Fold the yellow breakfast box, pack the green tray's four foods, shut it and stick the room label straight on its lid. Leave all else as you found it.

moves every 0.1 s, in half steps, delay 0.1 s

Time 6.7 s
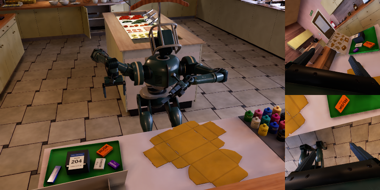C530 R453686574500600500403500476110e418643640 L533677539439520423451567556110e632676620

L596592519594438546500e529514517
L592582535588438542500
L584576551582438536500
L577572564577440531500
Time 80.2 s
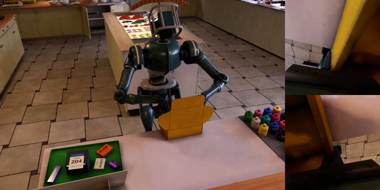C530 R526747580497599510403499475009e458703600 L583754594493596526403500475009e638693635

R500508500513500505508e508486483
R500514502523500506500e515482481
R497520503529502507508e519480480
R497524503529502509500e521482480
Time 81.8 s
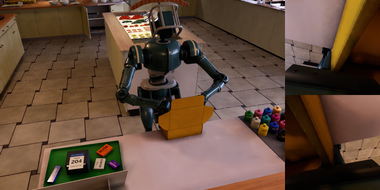C530 R527753579494596526403500475009e461699596 L583754594493596526403500476018e638693635

L498494501
L502460492498498500500
L507422479490496500500
L509402480479496501500
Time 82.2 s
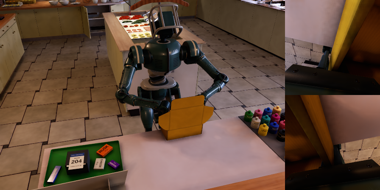C530 R527753579494596526403501475009e461699596 L584748594493597525403500475026e639690635

L512406484472496505474
L538430489472496514500
L564456489478498523500
L579468488482498531500
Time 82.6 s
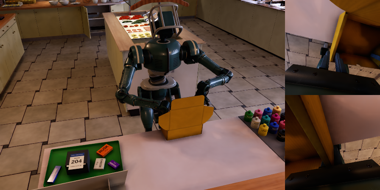C530 R527753579494596526403501475009e461699596 L590730590486599506404488473009e651684644

L581468487482498533500e558476584
L580468483480498530500e547472575
L575470471483498529500e531482557
L559476444487498530500
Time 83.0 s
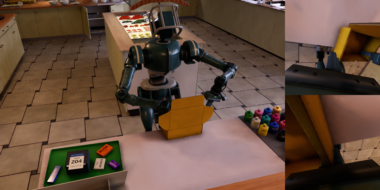C530 R527753579494596526403501475009e461699596 L605724588466594494409466475000e659680657

L542484420489500528500
L530488404492500525500
L519490404494500523500
L486494421495500519500
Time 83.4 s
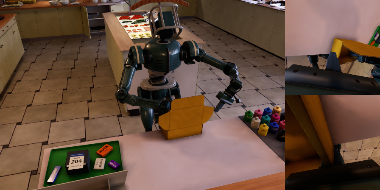C530 R527753579494596526403501475009e461699596 L616719570446583486420444479000e656682650

L455498440495500513500
L442500461496500507500
L447500483497500503500
L458502521492498498500
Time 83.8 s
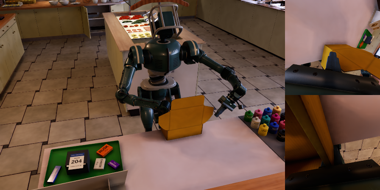C530 R527753579494596526403501475009e461699596 L609718559438577484426436481000e650683643

L468504554483498494500
L472506565476500490500e544502581
L465508557471500485500
L460508544469498482500
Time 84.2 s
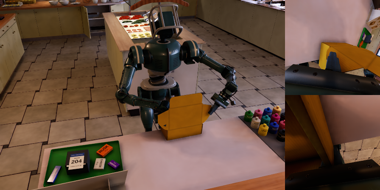C530 R526753579494596526403501474009e461699596 L601719568441577474423437487000e656685653

L455506532469498482500
L452504519468498480500
L453502509470498480500
L456500495472496481500
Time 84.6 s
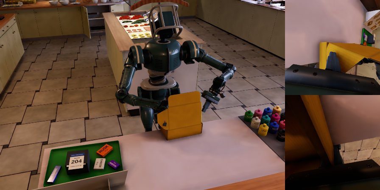C530 R526753579494596526404501473009e461699596 L591719575455575452414449501000e659686663

L457498481473496483500
L459498475475496484500
R499508504505504503500 L459498474475494484500
L463498464475492484500
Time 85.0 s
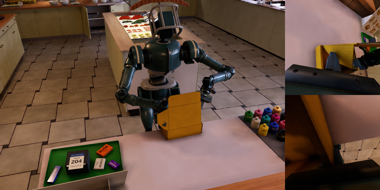C530 R526753579494596526403501475009e461699596 L583718572466569436408461507000e655692658

L470498456475492484500
L478498445480494489500
L486500439485498492500
L497502435
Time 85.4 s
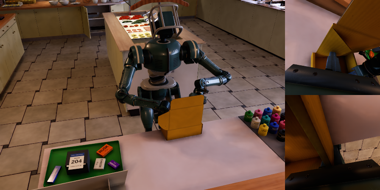C530 R527753579494596526403501476009e461699596 L577717563476560424405471508000e647698651

L506504442496500499500
L507500463
L504500493500498500500
L513500538504498501500
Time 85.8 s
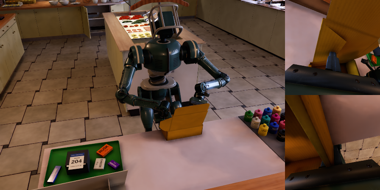C530 R527753579495596526403501477009e461699596 L578718554476559423404472509000e645698647

L529502577510498502500e545482552
L546504591516498502500
L556504582522498501500
L576506552530496503500
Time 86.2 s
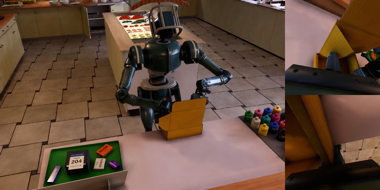C530 R527753579494596526403501476009e461699596 L583718566476563426405471506000e652694656

R499508506 L584504527533494500538
L546514548532490494500
L493524581529486484500
L463534592526482478500
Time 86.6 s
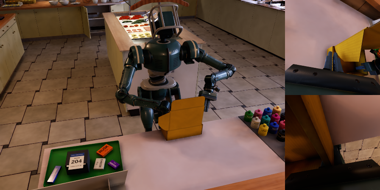C530 R526753579494596526403500476009e461699596 L596720579482580442404473493014e659686663

L458540580525482473500e465530448
L451548550523482473500
L450548521521484474500
L466532506513490482500
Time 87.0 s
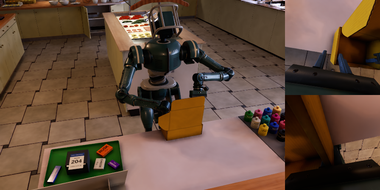C530 R526753579494596526403500476009e461699596 L588727592502589454403491479038e652692654

L487512501
hold
hold
L502534482
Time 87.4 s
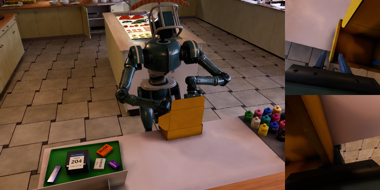C530 R526753579494596526403500476009e461699596 L584732593511591459403500474038e645696647

L506566466502502500500
L506570466
L504554474
L501530486
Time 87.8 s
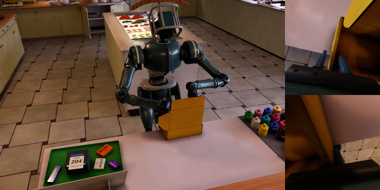C530 R526753579494596526403500476009e461699596 L585742588510591460403500475038e644699648

hold
hold
L500500500500500500462
hold
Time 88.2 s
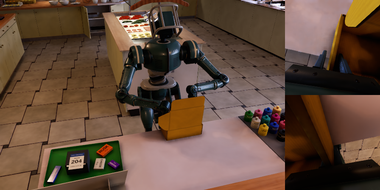C530 R526753579494596526403500476009e461699596 L585746586510591460403500475038e643700648

hold
hold
hold
hold
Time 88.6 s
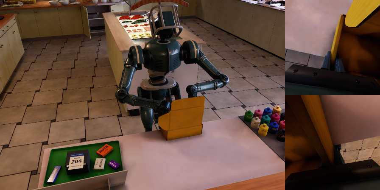C530 R526753579494596526403500476009e461699596 L585746586510591460403500475009e643700648

hold
L500504498
R499508506506498501517 L500506498
R499506506
R499504504
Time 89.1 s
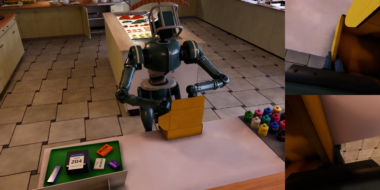C530 R526753579494596526403501476015e461699596 L585746586510591459403500476009e643700648

R499502504505500503500
R500494502
R500460490500500500500 L500506498500500500500
R502422476493500496500e487456476
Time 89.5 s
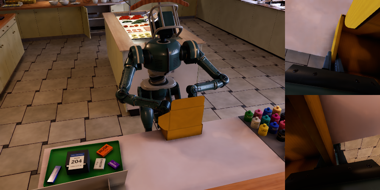C530 R526749579493596527403500476026e462698595 L585746586510591459403500476009e644700648

R502402476482502489500e471442474
R497406481476502482474e453452489
R474430473484502473500e429468512
R448454459494502468500
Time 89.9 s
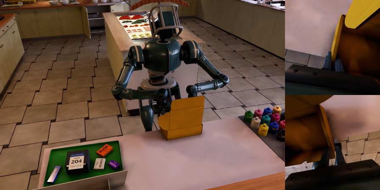C530 R526732574503599514403506476015e456689592 L585746586510591459403500476009e644700648

R434466451498502465500
R434468451498502465500
R439468446498504465500
R449470438500504465500
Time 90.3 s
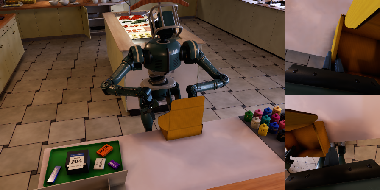C530 R512724564529595511408531477000e437685599 L585746586510591459403500476009e644700648

R475478424502502467500
R502486408505500472500
R520490402506500475500
R531490409506500477500
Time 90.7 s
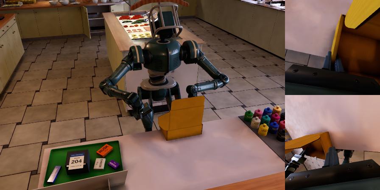C530 R508719547550586513417552480000e435684601 L585746586510591459403500476009e644700648

R551494436504500483500
R570496468501500486500
R569500494500500492500
R555500511499500496500
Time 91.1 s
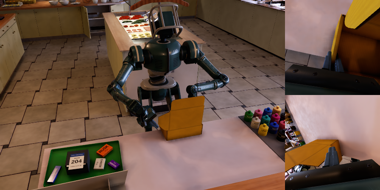C530 R519718535561578516425563481000e449685592 L585746586510591459403500476009e643700648

R528502538493500496500
R503504563483502496500e432518543
R493506572474502498500
R499506570467500498500
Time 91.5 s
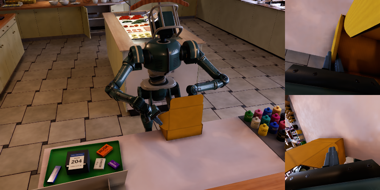C530 R524718547563577506426562474000e441689599 L585746586510591459403500476009e644700648

R514506561463500499500
R526504552463500501500
R534502539463502501500
R538500530463502501500
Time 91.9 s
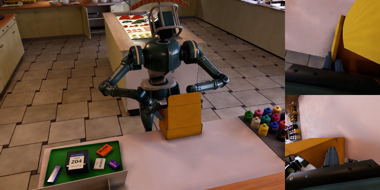C530 R527719556563577486425554461000e432690606 L585746586509591459403500477009e644700648

R543498517465504502500
R549498504467504502500
R552498498468506503500
R552496496468506503500
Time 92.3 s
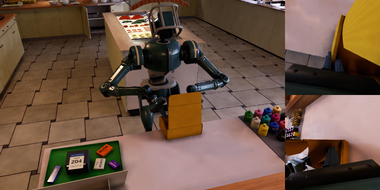C530 R536718559560570461422540451000e435695607 L585746586510591459403499476009e644700648

R551494484468506503500
R550496471469506501500
R547498458477504501500
R541502448486502499500
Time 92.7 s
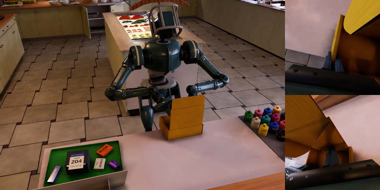C530 R545717555558561446420529447000e442700606 L585746586510591459403499475009e644700648

R531504440
R520506443
R511504462
R498502489
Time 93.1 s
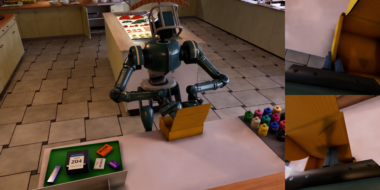C530 R552718544558559444420528447000e451701602 L585746586511591460404500474009e643700648

R466498529503502503500e464490512
R436498560509502504500e432482527
R417502568515502506500e417474535
R411502554519502507500
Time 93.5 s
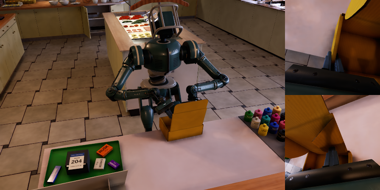C530 R541717554556563447419529449000e440698606 L585746586510591459403500475009e643700648

R404502512526504511500
R409502476530506513500
R443500474520504511500
R480500491509502504500
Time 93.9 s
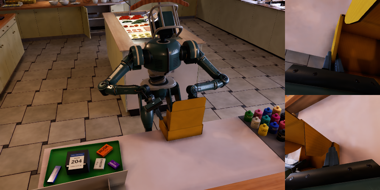C530 R524717553550575456416531456000e431690609 L585746586510591459403500475009e643700648

hold
hold
hold
R483502504508514502540 L494492492
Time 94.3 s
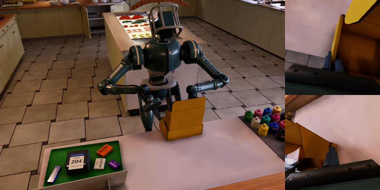C530 R523717553549576458415531457000e430689608 L585746586510591459403500475009e643700648

R465504508514528503540 L485478478
R456504510517532504540 L477478459e477490459
R457506508518532502540 L473488450
R457504508518532502540 L472496448498500501500
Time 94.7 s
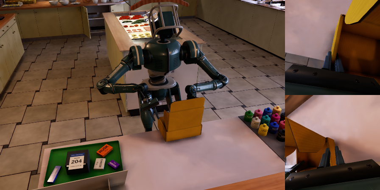C530 R515718554538582458408533480025e428688610 L581743579510591460403501476009e639698641

R458504510517532504540 L470496447
R458504510517534504500 L469496449
R458504510518534502500 L473496452
R458504510518532502500 L483498469
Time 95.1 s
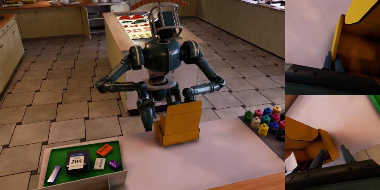C530 R506719556526588461405532508061e426686611 L574742568510591460403500476009e630698633

R458504510518532502500
R460504513519532505500
R460504513519532505500
R458504510518532502500
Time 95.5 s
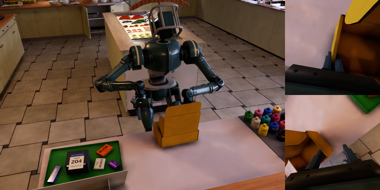C530 R499720559517593468409527531065e425685611 L574742566510591459403500476009e629698632

R458504512518532502500
R460504513517532504500e491486502
R460504513517532504500
R460502513518532502500
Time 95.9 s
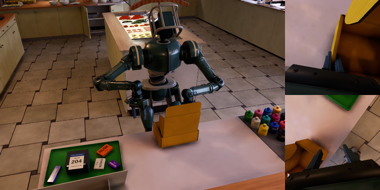C530 R489721561507598479420518558065e422682613 L574742566510591459403500476009e629698632

R462502513518532502500
R462504513517532504500
R462504513517532504500
R460502513518532502500
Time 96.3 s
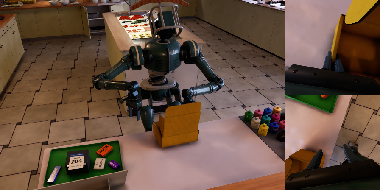C530 R481722564502599490434509575065e421681614 L574742566510591459403500476009e629698632

R464502514518530502500
R477502509512520503500
hold
hold
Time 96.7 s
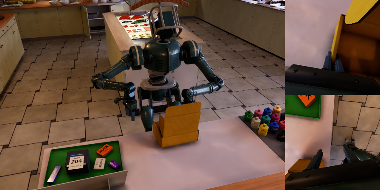C530 R475722566499600500449500586065e420680615 L574742566510591459403500476009e629698632

hold
hold
B500498501
B499495503
B499491505
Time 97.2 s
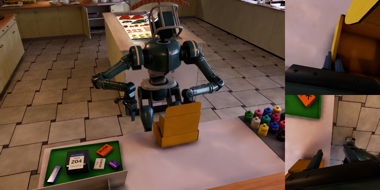C530 R475722566499600500448500585065e420680615 L574742566510591459403500476009e629698632

B499488507
B499485510
B498482512
B498478513
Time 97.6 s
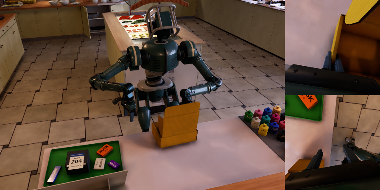C530 R472722564499600500446500584065e416680612 L571742566511591460404500473009e626698634

B498475515
B498473517
B497471518
B497468519
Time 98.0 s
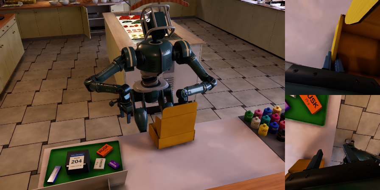C530 R466722559499600500442500581065e407680603 L565742567513591460405500468009e615698637

B497466521
B497465522
B497463523
B497462523
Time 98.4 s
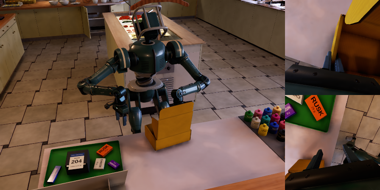C530 R461722553499600500437500578065e400680595 L558742567516591461407500463009e606698639

B497461524
B497461524
B497460524
B497461524
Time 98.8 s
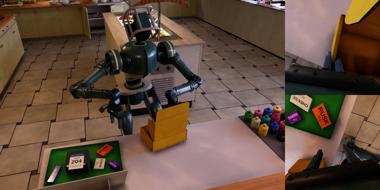C530 R453722544499600500431500572065e388680580 L549742566519591462411500455009e589698642

B496461524
B496462524
B497463523
B498464522
